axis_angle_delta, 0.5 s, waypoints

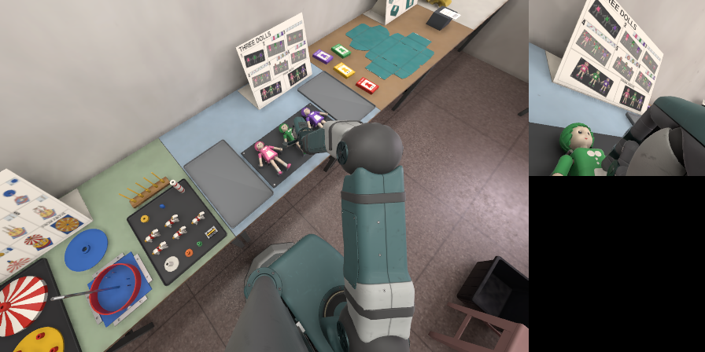R 420 585 868, 13 31 -94, 59 74 33, 0, tips 21 44 81, 17 47 124, 6 44 75. Base. Head 53 66. Camera -24 221 1601, 24 33 -91, 80 -60 0

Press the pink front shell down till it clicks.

position: 0.0 0.0 6.2; thumb: 0.0 0.0 0.0; index: 0.0 0.1 0.1; middle: 0.0 0.0 0.0
base: 0.0 0.0 0.0
head: -0.1 0.0
